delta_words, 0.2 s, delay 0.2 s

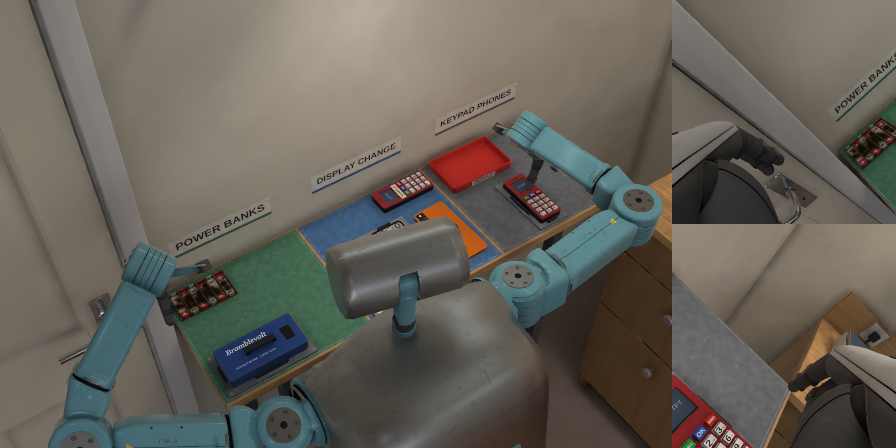R 428 1426 1415, 1 100 -1, 84 0 54, 72, tips 15 -12 123, 15 106 123, 6 43 74. L -370 1228 943, 0 100 0, 53 0 -85, 96, tips 15 12 123, 21 -106 124, 4 -106 125. Base. Camera 1551, -3 74 67, 100 4 0

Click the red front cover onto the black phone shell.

R right 2 up 6 near 4 tipnear 1 open 1t500500500i500499500m500500500 L right 0 B500500500
